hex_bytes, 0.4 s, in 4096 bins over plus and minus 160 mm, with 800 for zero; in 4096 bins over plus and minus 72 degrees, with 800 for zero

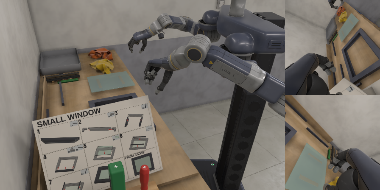R -41 481 1312, -26 94 22, -96 -23 -17, 33, tips 15 23 124, 24 71 125, 6 71 125, -10 40 66, -21 39 60. L 36 416 758, -42 90 -7, 45 14 -88, 49, tips 15 -15 124, 24 -78 125, 6 -79 125, -10 -40 66, -22 -39 59. Base. Camera 749, 0 51 86, 100 1 0

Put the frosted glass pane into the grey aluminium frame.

9E6A44B1385D7A7B7FA6D8008008008008008008008008008008008008008008007FD8038028008008007E7800800800800800800800800800800800800800800800800800800
